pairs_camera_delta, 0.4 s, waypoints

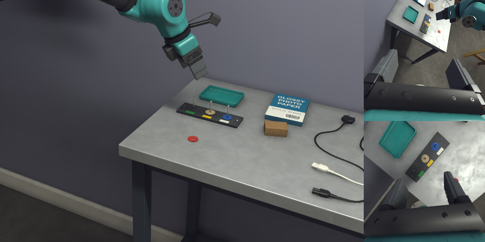R 31 -143 1160, 39 68 61, 41 47 -78, 70. L -276 -423 1300, 74 67 -7, -25 17 -95, 94. Camera 608, 4 -87 -49

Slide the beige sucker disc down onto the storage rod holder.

done
